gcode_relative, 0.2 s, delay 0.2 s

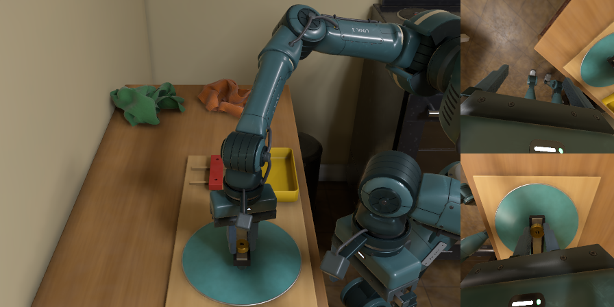R 564 -93 89, 1 -1 -100, 97 -24 1, 25. L 514 174 193, 0 0 -100, 0 -100 0, 110. Base. Camera 874 495 752, -36 -74 -57, -90 44 -1

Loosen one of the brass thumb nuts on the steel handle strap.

T1 G91 G1 X-0.1 Y0.5 Z0.0 A-0.2 B0.1 C25.3 S19.4
